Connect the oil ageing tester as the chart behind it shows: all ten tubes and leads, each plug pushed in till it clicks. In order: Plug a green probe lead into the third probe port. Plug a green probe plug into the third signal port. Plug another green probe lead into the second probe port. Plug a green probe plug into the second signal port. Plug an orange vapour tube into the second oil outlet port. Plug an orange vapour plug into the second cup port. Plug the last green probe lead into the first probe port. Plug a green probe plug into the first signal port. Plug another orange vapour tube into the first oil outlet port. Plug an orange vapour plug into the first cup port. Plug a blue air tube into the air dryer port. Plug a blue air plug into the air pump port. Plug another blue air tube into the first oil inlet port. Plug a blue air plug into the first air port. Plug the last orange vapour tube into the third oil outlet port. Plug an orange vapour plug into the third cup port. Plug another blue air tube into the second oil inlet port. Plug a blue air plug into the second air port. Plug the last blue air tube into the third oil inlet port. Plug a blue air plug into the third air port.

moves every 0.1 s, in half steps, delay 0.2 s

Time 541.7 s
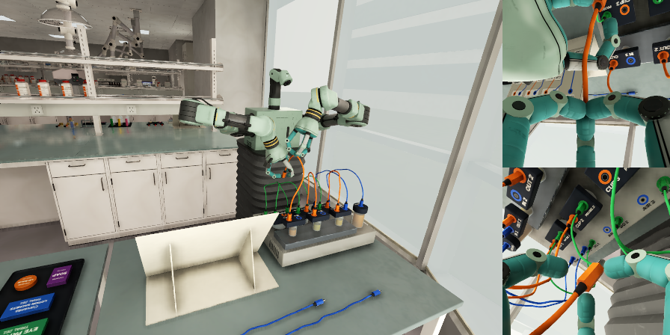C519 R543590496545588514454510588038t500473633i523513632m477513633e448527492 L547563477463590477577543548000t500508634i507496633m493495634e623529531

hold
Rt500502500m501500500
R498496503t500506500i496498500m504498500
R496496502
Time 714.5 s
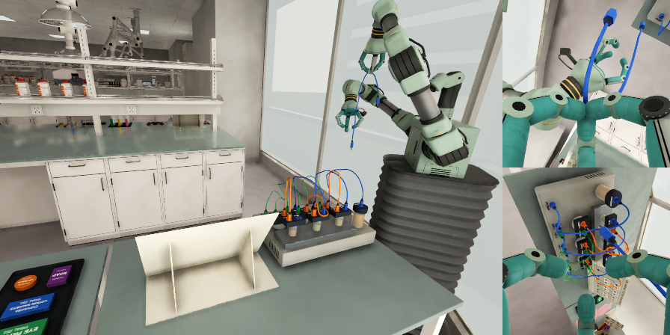C519 R627550560484584448476445420040t500472632i524514633m476514632e686507640 L636483546512591541475542413000t500507632i506495633m492496633e633479472

hold
hold
hold
hold
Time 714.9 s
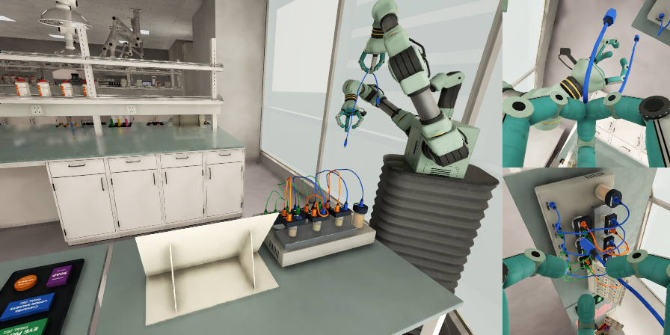C519 R627550560484584448476445420040t500472632i524514633m476514632e686507640 L636483546512591541475542413000t500507632i506495633m492496633e633479472

hold
hold
hold
hold
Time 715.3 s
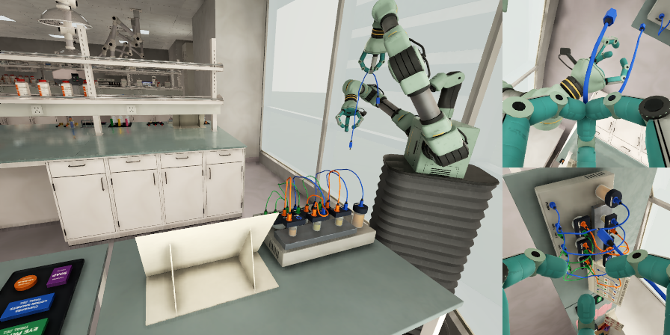C519 R627550560484584448476445420040t500472632i524514633m476514632e686507640 L636483546512591541475542413000t500507632i506495633m492496633e633479472

hold
hold
hold
hold
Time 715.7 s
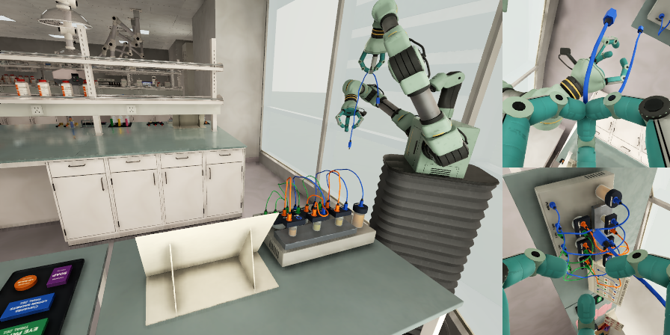C519 R627550560484584448476445420040t500472632i524514633m476514632e686507640 L636483546512591541475542413000t500507632i506495633m492496633e633479472

hold
hold
hold
hold
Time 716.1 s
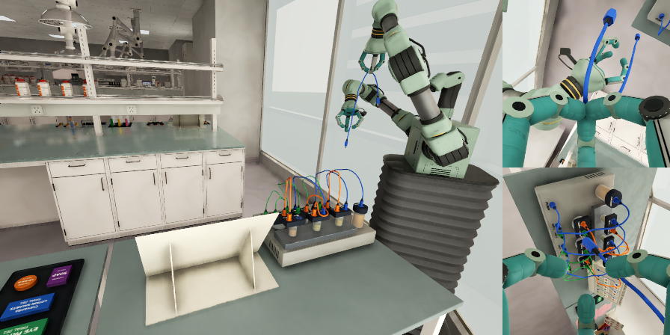C519 R627550560484584448476445420040t500472632i524514633m476514632e686507640 L636483546512591541475542413000t500507632i506495633m492496633e633479472

hold
hold
hold
hold
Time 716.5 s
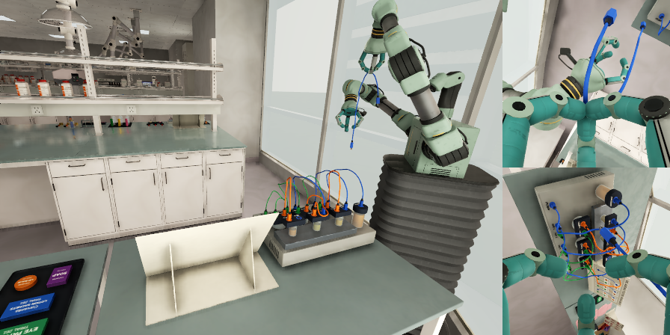C519 R627550560484584448476445420040t500472632i524514633m476514632e686507640 L636483546512591541475542413000t500507632i506495633m492496633e633479472

hold
hold
hold
hold
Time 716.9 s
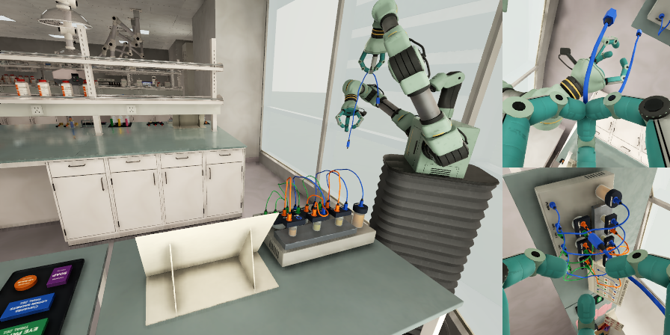C519 R627550560484584448476445420040t500472632i524514633m476514632e686507640 L636483546512591541475542413000t500507632i506495633m492496633e633479472

hold
hold
hold
hold
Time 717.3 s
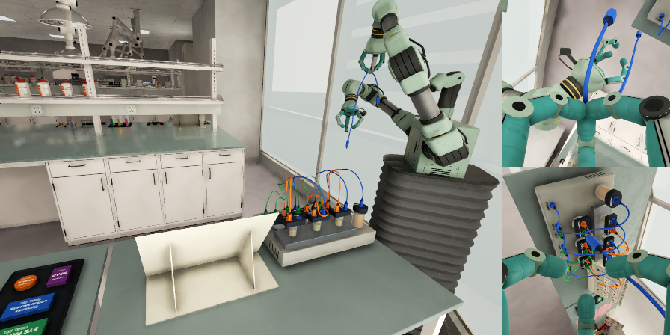C519 R627550560484584448476445420040t500472632i524514633m476514632e686507640 L636483546512591541475542413000t500507632i506495633m492496633e633479472

hold
hold
hold
hold
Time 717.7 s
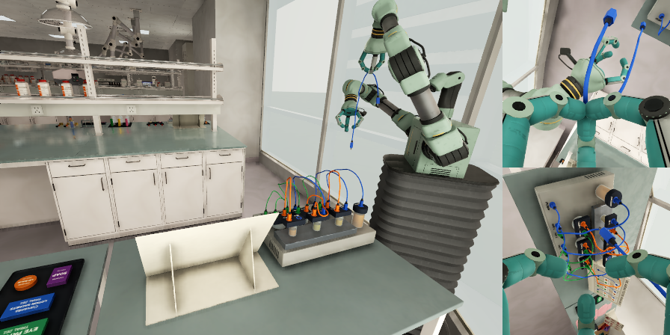C519 R627550560484584448476445420040t500472632i524514633m476514632e686507640 L636483546512591541475542413000t500507632i506495633m492496633e633479472

hold
hold
hold
hold
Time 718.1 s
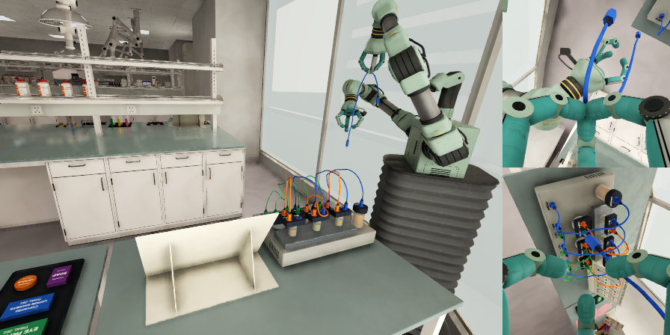C519 R627550560484584448476445420040t500472632i524514633m476514632e686507640 L636483546512591541475542413000t500507632i506495633m492496633e633479472

hold
hold
hold
hold
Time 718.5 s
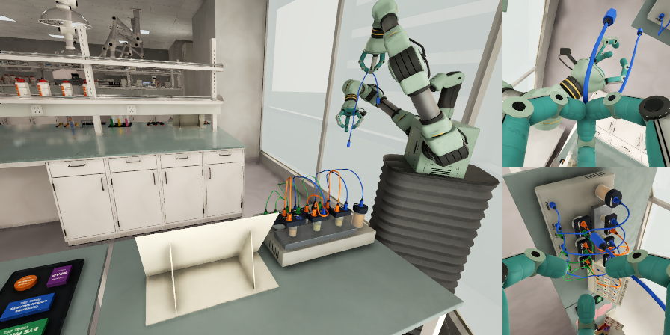C519 R627550560484584448476445420040t500472632i524514633m476514632e686507640 L636483546512591541475542413000t500507632i506495633m492496633e633479472

hold
hold
hold
hold
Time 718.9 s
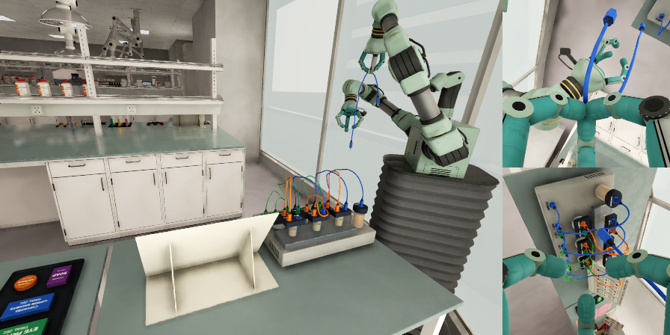C519 R627550560484584448476445420040t500472632i524514633m476514632e686507640 L636483546512591541475542413000t500507632i506495633m492496633e633479472

hold
hold
hold
hold
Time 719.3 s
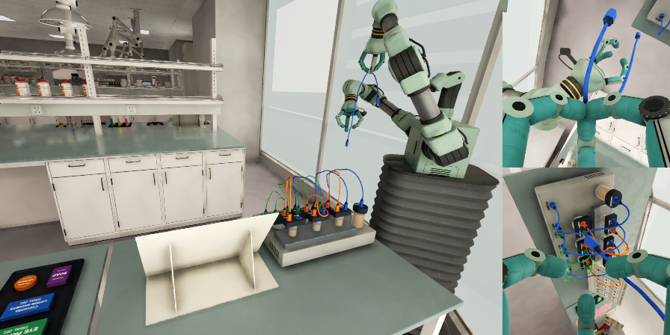C519 R627550560484584448476445420040t500472632i524514633m476514632e686507640 L636483546512591541475542413000t500507632i506495633m492496633e633479472

hold
hold
hold
hold
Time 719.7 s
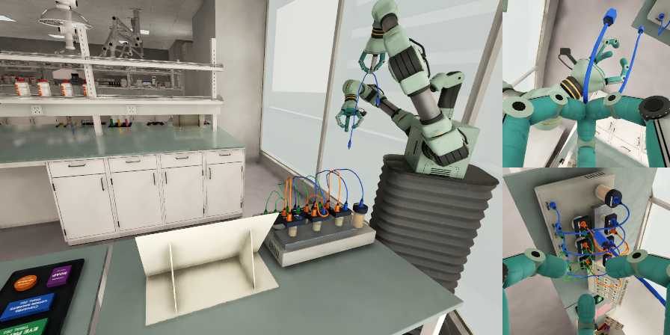C519 R627550560484584448476445420040t500472632i524514633m476514632e686507640 L636483546512591541475542413000t500507632i506495633m492496633e633479472

R503504490t500498500i502501500m498501500
R501514478t500497500i503501500m497501500
R502532458
R501548443
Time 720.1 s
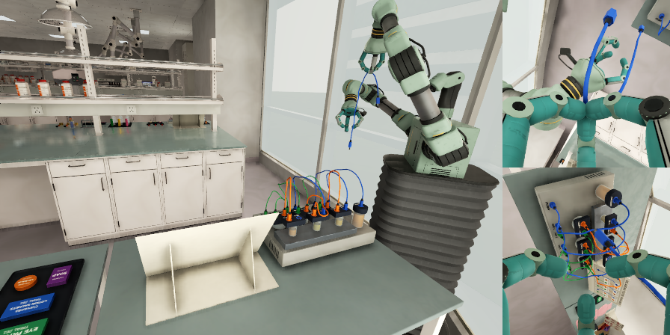C519 R627550559484584448476445420043t500470632i526515633m475515632e685507640 L636483546512591541475542413000t500507632i506495633m492496633e633479472

R500556434
R497558435
R495552444
R494546455500500500500
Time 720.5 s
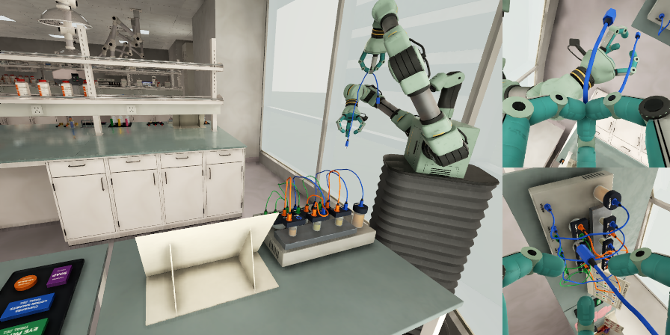C519 R627559550484584448476445420046t500469632i527515633m473515632e679509636 L636483546512591541475542413000t500507632i506495633m492496633e633479472

R497534468
R499524479
R500512487
hold
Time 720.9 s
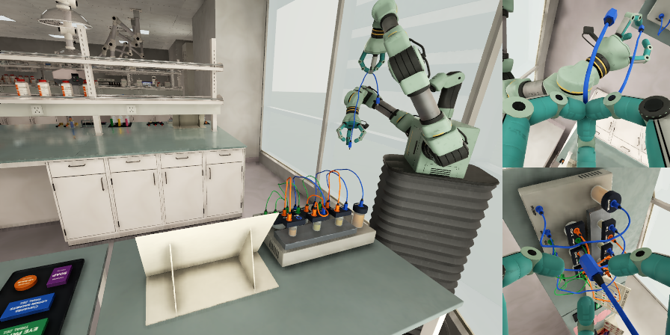C519 R626565544485584448476446420046t500469632i527515633m473515632e673510633 L635483546512591541475542413000t500507632i506495633m492496633e633479472

hold
hold
hold
hold
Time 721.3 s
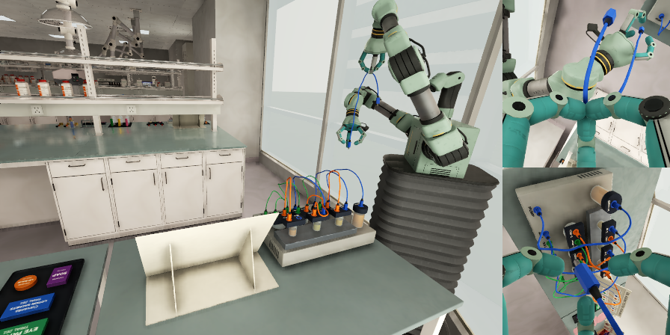C519 R626566543484584448476446420046t500469632i527515633m473515632e673510632 L636483546512591541475542413000t500507632i506495633m492496633e633479472

hold
hold
hold
hold
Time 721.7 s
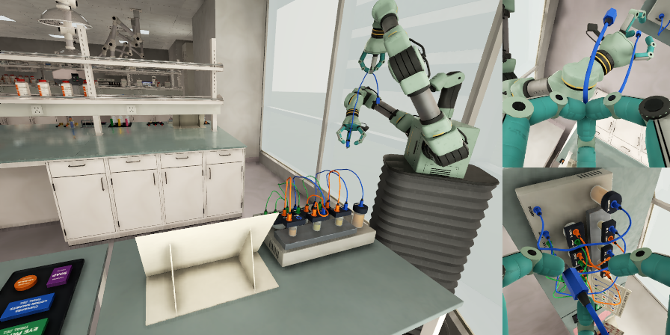C519 R626566543484584448476445420046t500469632i527515633m473515632e673510632 L636483546512591541475542413000t500507632i506495633m492496633e633479472

hold
hold
R501496498t500501500i498499500m502499500
R501494498t500503500i495498500m504498500
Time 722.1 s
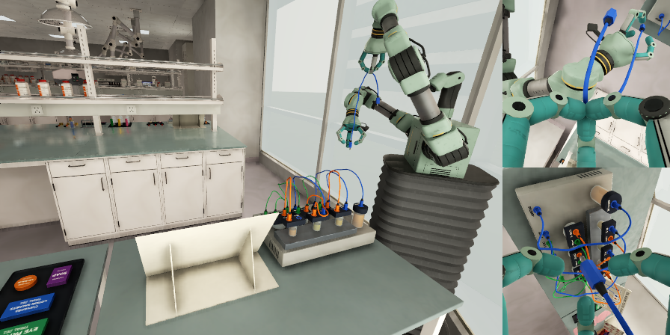C519 R626566543484584448476445420046t500469632i527515633m473515632e673510632 L636483546512591541475542413000t500507632i506495633m492496633e633479472

Rm504498500
Rt500503500i495498500m504498500
Rt500505500i496497500m504498500
Ri496497500m504498500
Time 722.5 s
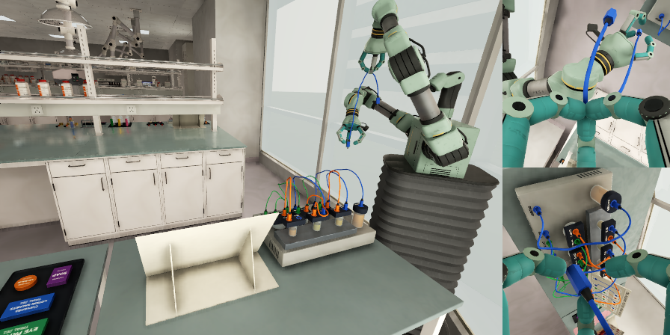C519 R625566543484584448476445420039t500472632i523514633m477513632e673510632 L636483546512591541475542413000t500507632i506495633m492496633e633479472

Rt500504500i496497500m504498500
Rt500503500i495497500m504498500
Rt500503500i495498500m504498500
Rt500503500i495498500m504498500
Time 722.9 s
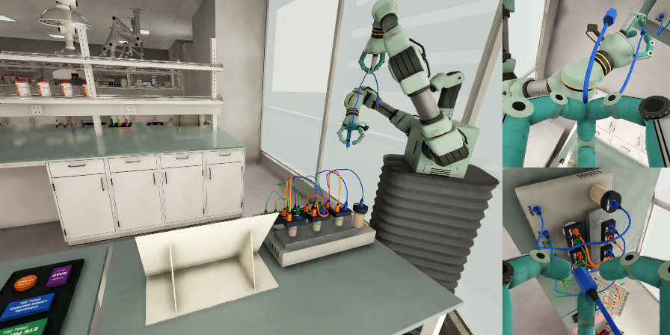C519 R625566543484584448476445420027t500477632i517510633m482511633e673510632 L636483546512591541475542413000t500507632i506495633m492496633e633479472

Rt500504500i495497500m504498500
Rt500504500i496497500m504497500
Rt500504500i496497500m504497500
Rt500504500i495497500m504497500
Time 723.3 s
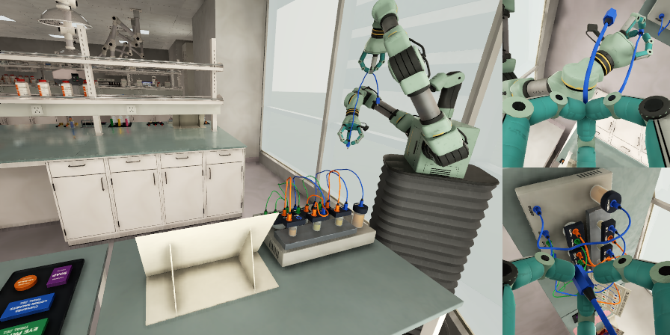C519 R625566543484584448476445420016t500482633i512507633m486508633e673510632 L636483546512591541475542413000t500507632i506495633m492496633e633479472

Rt500500499i499499499m501500500
Rt500505496i491495492m509496493
Rt500511491i484491484m516492485
Rt500516489i480488480m521489481
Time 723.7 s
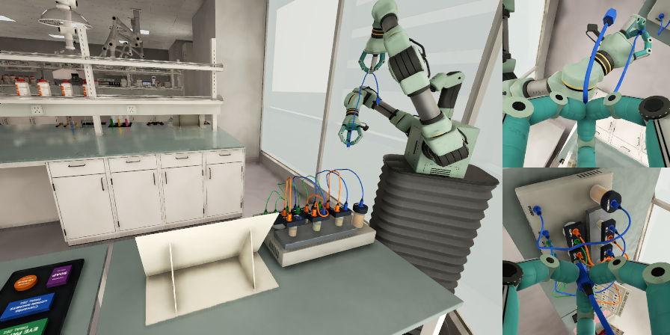C519 R625566543484584448476445420012t500483632i510506633m488506633e673510632 L636483546512591541475542413000t500507632i506495633m492496633e633479472

Ri482489483m519490484
Rt500512492i484490487m517492487
Rt500509494i488492491m514494491 B500499501
Rm514494490 B500497504
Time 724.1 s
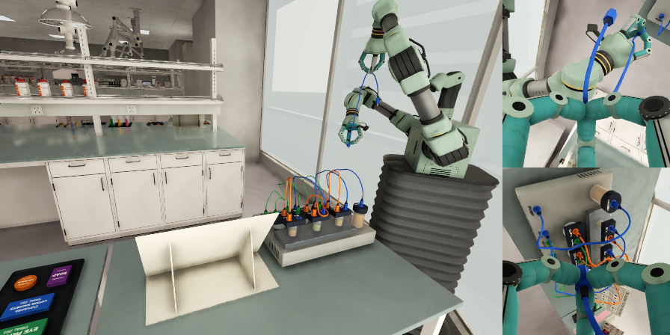C519 R625566543484584448476445420008t500485631i508505631m489505631e673510632 L636483546512591541475542413000t500507632i506495633m492496633e633479472

Ri488492490 B500494509
B500490515
B500486521
B501482526
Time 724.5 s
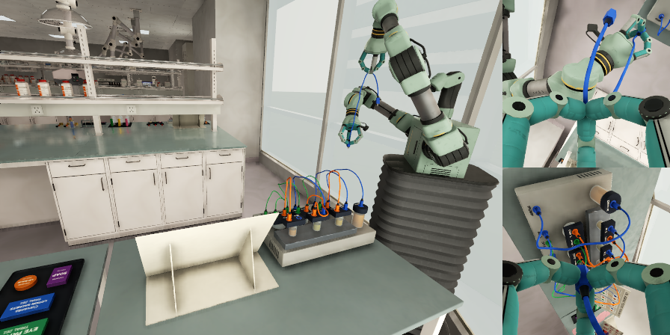C519 R625566542485584448477446419008t500485631i508505631m489505631e671510633 L635483545511590541476543413000t500507632i506495633m492496633e635479472

B501479531
B501476536
B501472541
B501469545
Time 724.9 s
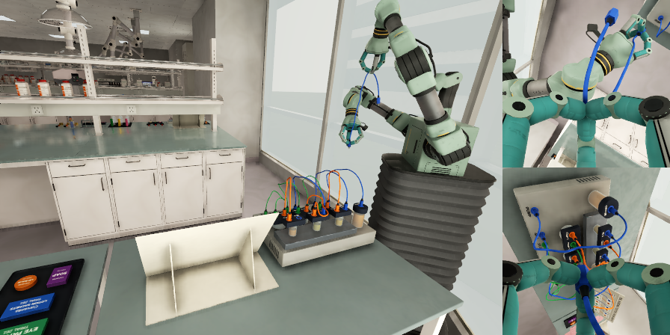C519 R626566542490584446484446418008t500485631i508505631m489505631e664510636 L636483546508590542484543411000t500507632i506495632m492496633e641479473

B502466550
B502463555
B502460559
B502457563
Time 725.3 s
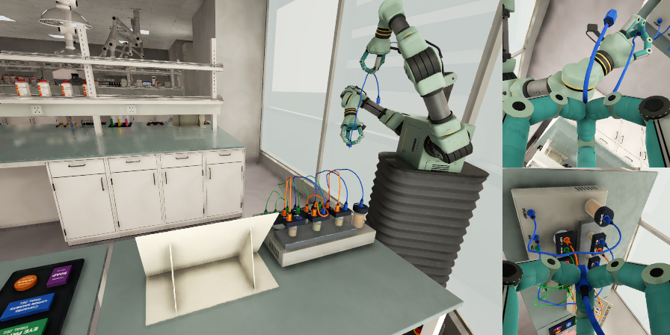C519 R628566542496584446494446416008t500485631i508505631m489505631e652510641 L637483547503590543494543410000t500507632i507495632m492496633e652479476

B503455567
Rt500510493i489491491 B504452571
B504450574
B504447578
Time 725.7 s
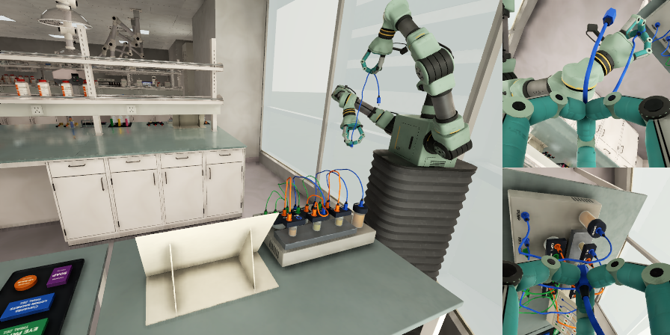C519 R630566543507584446511446417008t500485631i508505631m489505631e636510644 L638483549494590542513543410000t500507632i507495632m493496633e666479482

B504446581
B504444583
B504442585
B505440588
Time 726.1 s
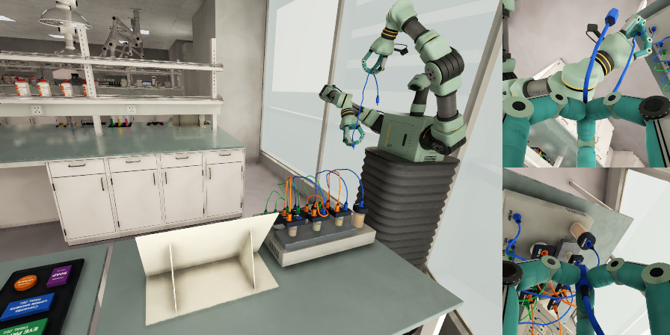C519 R632566543518584449527446421008t500485631i508505631m489505631e616510643 L639483552486590540530543415000t500507632i507495632m493496633e681479492

B505439590
B506439591
B506438592
B506437593
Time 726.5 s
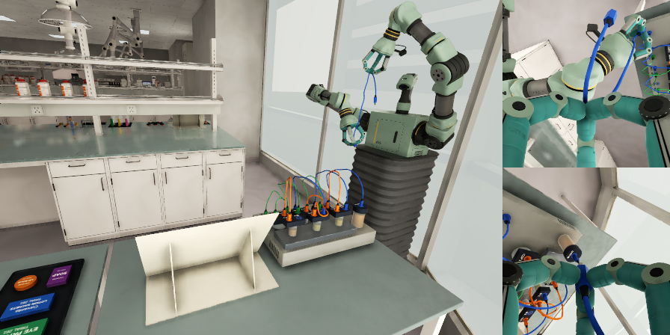C519 R635566545530584454546446430008t500485631i508505631m489505631e594510638 L639483555477590536550543425000t500507632i507495632m493496633e695479507

B505436594
B505437595
B506437595
B506437594
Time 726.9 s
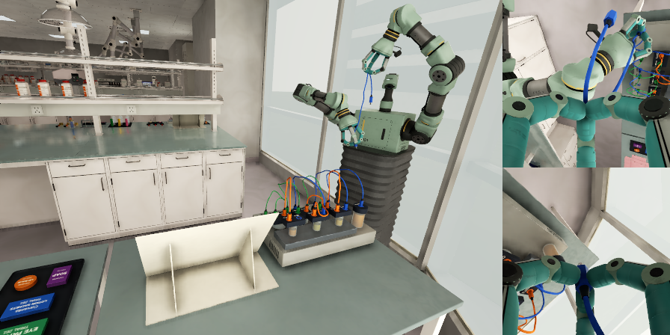C519 R636566547541584464562446444008t500485631i508505631m489505631e573510626 L638483557468590528568543440000t500507632i507495632m493495633e704479526

Li479513479 B506436593
R500498500 B505437592
B505438591
B505440590
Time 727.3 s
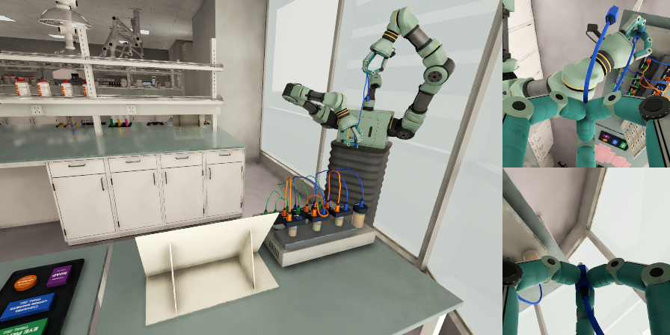C519 R638566549549584476575446462008t500485631i508505631m489505631e556510609 L637483560462590519581543460000t500507633i507496632m493495633e709479547

B505441588
B505442586
B505444583
B505445581
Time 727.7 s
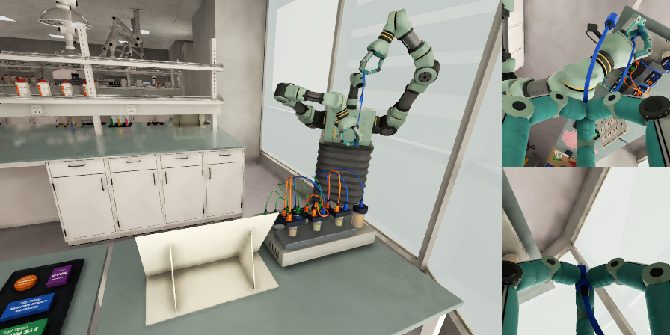C519 R639566553554584490582445484008t500485631i508505631m489505631e545510590 L635483562458591508589543484000t500507633i507496632m493495633e708479567

Rt500510492i490491492m514495491 B504447578
B503449575
B503452571
B503455567
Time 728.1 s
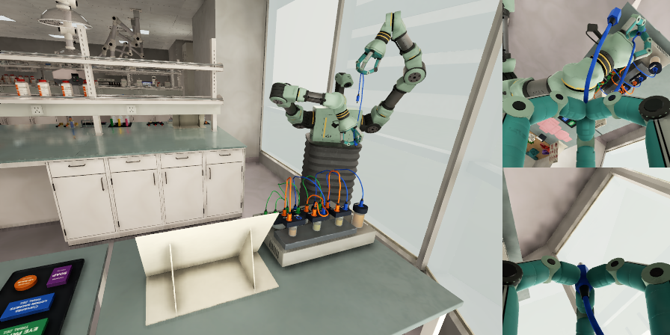C519 R638566554555584501584445500008t500485631i508505631m489505631e539510571 L632483563458591500591542501000t500507633i507496632m493495633e703479584

B503457564
B502460560
B502462555
Lm522514477 B502466550
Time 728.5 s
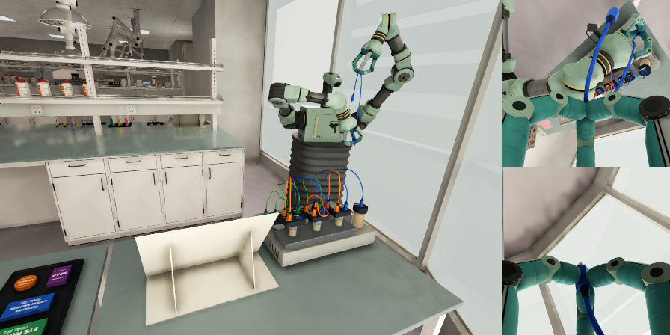C519 R638566557554584511582445516008t500485631i508505631m489505631e537510555 L631483564458591492589542518000t500507633i507496632m493495634e696479597

B502469546
B501472542
Lt500483486 B501475537
B501479531
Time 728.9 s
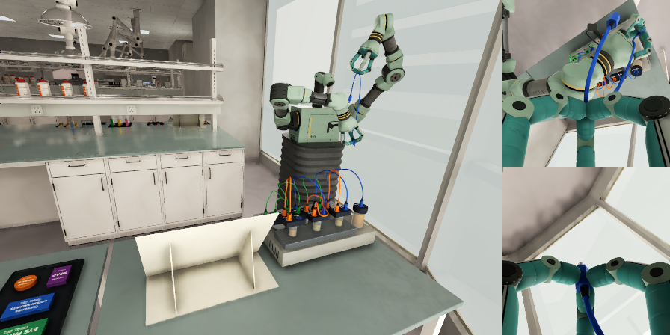C519 R637566558552584518579445527008t500485631i508505631m489505631e538510543 L629483564460591486585542530000t500507633i507496632m493495634e690479606

B501483526
B500486521
B500489516
B500493510
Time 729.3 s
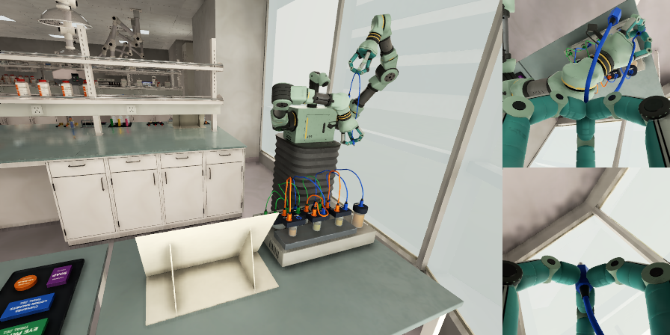C519 R637566559550584522577445534008t500485631i508505631m489505631e539510536 L628483564461591483583542537000t500507633i507496632m493495634e686479611

B500496505
B500495501
B501489500
B502479500
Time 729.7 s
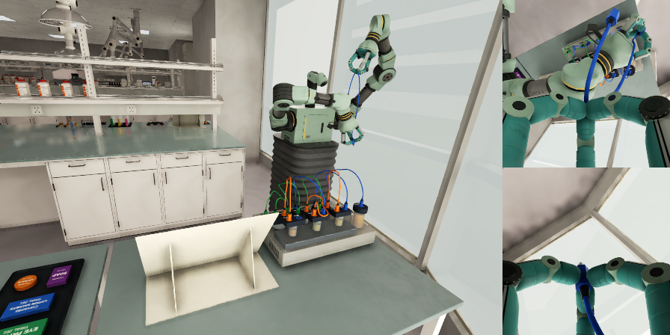C519 R637566559549584524576445536008t500485631i508505631m489505631e539510534 L628483564462591482581542540000t500507633i507496633m493495634e684479612

B503469500
B504460500
B505452500
B505444500
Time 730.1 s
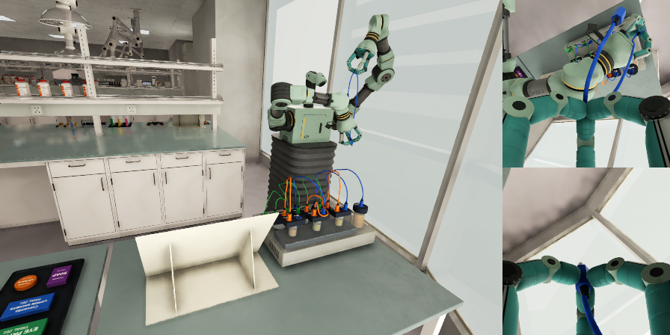C519 R630566556549584523576446536008t500485631i508505631m489505631e528510529 L621483561461590481581543539000t500507633i507496633m493495634e673479606

B505439500
B506435501
B506433501
B506432501
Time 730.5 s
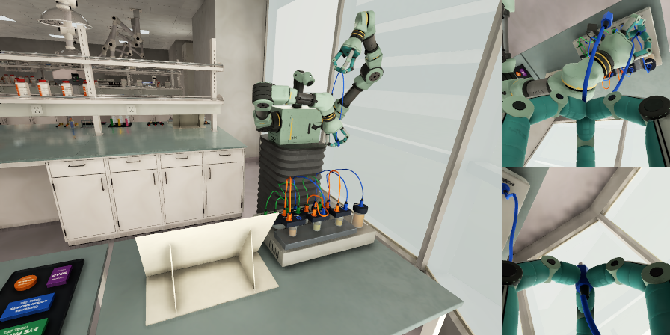C519 R606566544549584524576446536008t500485631i508505631m489505631e507510519 L596483549462591482581542540000t500507633i507496633m493495634e653479596

B506433500
Li478513478 B507434500
Rt500511491m514496491 B506438500
B505444500
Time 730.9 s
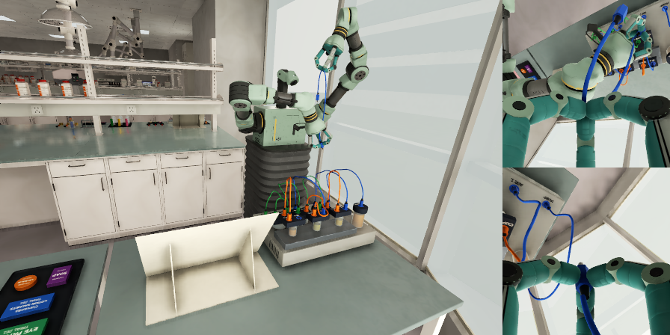C519 R581566532549584524576445536008t500485631i508505631m489505631e483510507 L572483537462591481581542540000t500507633i507496633m493495634e629479585

B504451500
B504459500
B503468501
B502477500
